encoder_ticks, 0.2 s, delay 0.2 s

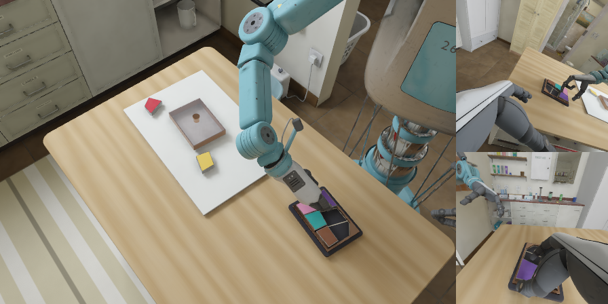R joints 33 45 -46 85 102 -61 -27, 402 -170 872, -45 40 -80, 66 75 1, 32, tips 15 15 124, 15 79 125, 7 43 73. L joints -1 45 -31 132 47 -46 73, 308 70 939, -21 -85 -49, -93 2 36, 96, tips 15 12 123, 21 -106 124, 4 -106 125. Torso joints 373. Base. Camera 879 -169 1667, -50 -26 -82, -46 89 0
2429,2555,1524,3011,3208,1352,1737,32,15,15,124,15,79,125,7,43,73,2034,2560,1695,3547,2580,1519,2881,96,15,12,123,21,-106,124,4,-106,125,373,0,0,2048

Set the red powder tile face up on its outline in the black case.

2311,2701,1605,3099,3280,1445,1764,32,15,15,124,15,79,125,7,43,74,2034,2561,1695,3547,2581,1519,2881,96,15,12,123,21,-106,124,4,-106,125,373,0,0,2048
